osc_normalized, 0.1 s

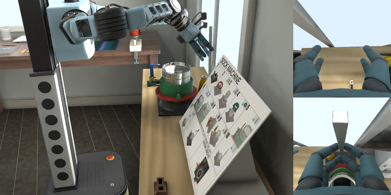R 570 -293 997, 66 -10 -74, -15 -99 0, 4, tips 19 -12 130, 19 9 130, -19 4 131, -19 -7 131. L 652 -29 907, 54 -11 -83, -19 -98 1, 100, tips 19 58 131, 19 -58 131, -19 -58 131, -19 58 131. Base. Camera 170 -1356 1321, 13 90 -42, 99 -16 -4

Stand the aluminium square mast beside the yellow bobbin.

[-0.002, -0.001, -0.002, 0.000, 0.000, 0.000, 1.00, 0.000, 0.000, 0.000, 0.000, 0.000, 0.000, 0.000, 0.000, 0.000, 0.000, 0.000, 0.000, 0.000, 0.000, 0.000, 0.000, 0.000, 0.000, -0.79, 0.000, 0.000, 0.000, 0.000, 0.000, 0.000, 0.000, 0.000, 0.000, 0.000, 0.000, 0.000, 0.000, 0.000, 0.000]
